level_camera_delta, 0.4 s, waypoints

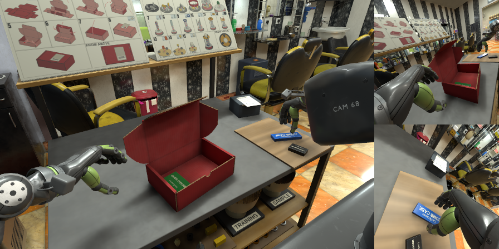R 386 433 744, 0 100 -1, -11 1 99, 56, tips 15 11 125, 21 82 126, 4 82 126, -12 82 121, -27 85 109. L -179 352 394, 47 80 38, -6 46 -89, 60, tips 15 -9 124, 21 -84 125, 4 -84 125, -13 -85 122, -27 -83 111. Base. Camera 1366, -2 49 87, 100 3 0

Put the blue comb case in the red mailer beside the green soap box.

R505522505500500500496t500502500i500500500m500500499r500500500l500499500 L500500500500500500501t500500500i500500500m500500500r500500500l499496499 B500500500
